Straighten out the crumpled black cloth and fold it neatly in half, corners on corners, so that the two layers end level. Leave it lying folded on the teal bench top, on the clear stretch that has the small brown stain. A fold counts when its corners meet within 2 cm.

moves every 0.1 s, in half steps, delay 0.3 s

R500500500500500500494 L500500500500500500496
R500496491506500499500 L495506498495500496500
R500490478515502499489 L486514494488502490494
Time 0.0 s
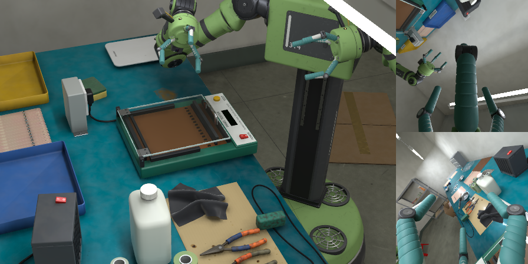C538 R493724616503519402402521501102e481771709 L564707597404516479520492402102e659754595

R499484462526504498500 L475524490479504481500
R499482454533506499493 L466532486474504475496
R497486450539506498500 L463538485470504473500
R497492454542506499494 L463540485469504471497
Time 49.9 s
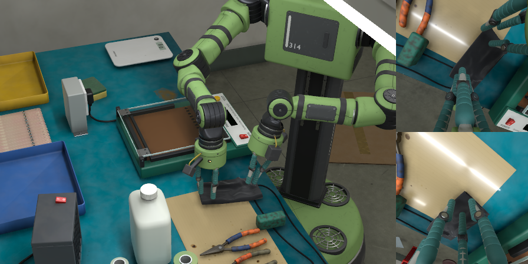C538 R511798574500599489400501507032e498749649 L542791580472594482406477524008e628740589

L522482507
R497498499 L510492502498502501500
L501498502
hold
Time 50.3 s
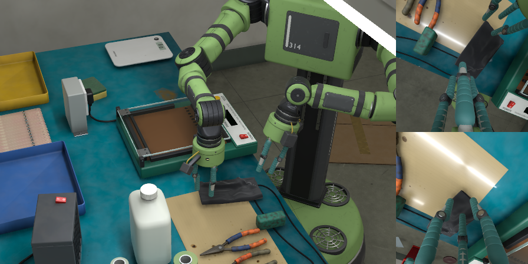C538 R510797575499600493400499509038e500747648 L549784583468593480408474528030e637738588

hold
L498518496503500496494
L494538492505498493484
L490558489509496491500
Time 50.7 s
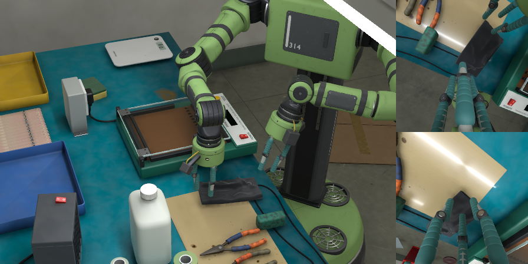C538 R509796575499600493400499509038e500746648 L549784583468593480408474528030e637738588

R498502501502500499500 L486566487510496488493
R500504500504500498500 L489566488508496489500
R501508497507500496497 L490560489508498489500
R503510496509500495500 L495552494505498493500
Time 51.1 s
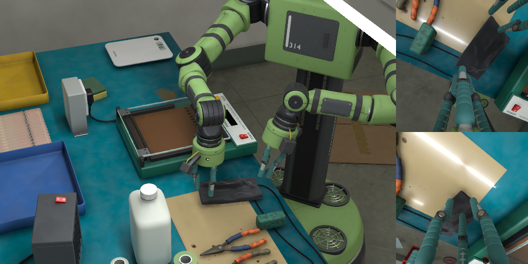C538 R509797575499600493400499509038e500746648 L548793581474595484406478526007e633741589

R502512495510498497500 L498544496504498495500
R500512496510498497500 L500534500
R500512496510498497497 L500524500
R501512497509500495500 L500514500
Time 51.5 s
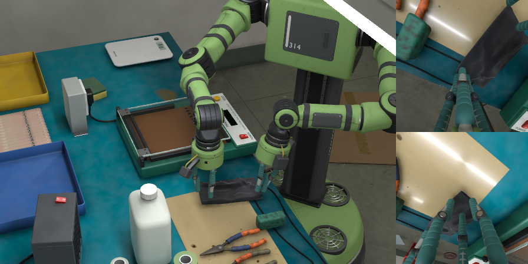C538 R510798574501600498400501509035e503745645 L546803580479597487404483524008e628745590

R501512497509500495500 L500504500
R501512497507500496500 L500484500
R501512497507500496500 L502464499500500500504
R501514497 L508450498497502504500
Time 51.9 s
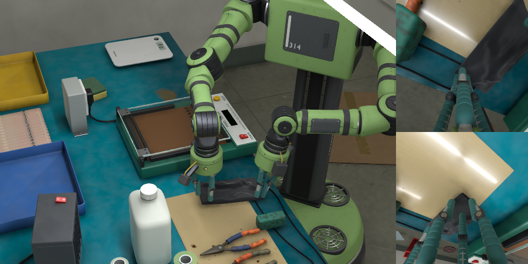C538 R510801574504600504400504508032e509743641 L546806580479597488404483523008e628746591

R501514497 L517444498495502507507
R502516499 L529436499492504511500
R500516500 L539428498490504512507
R500516500 L546428499492504511500
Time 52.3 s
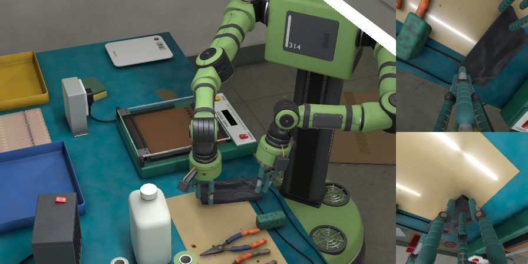C538 R510803573506600507400505508032e515741638 L548798580477596486405481524019e631743590

R500516500 L551436498493502508504
L546448499496502505500
L536460500497502504500
R497502499500500500497 L520476499
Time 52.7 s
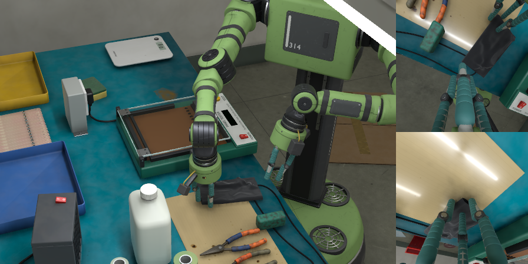C538 R510806573506600507400505508032e516742638 L556785579470594481407476528030e642738588

hold
hold
R500502500
hold
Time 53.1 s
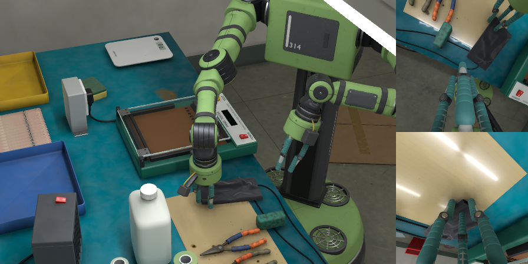C538 R510806573505600507400505508029e517742638 L560780579468593480408474529030e648735588

hold
R500502500
hold
hold
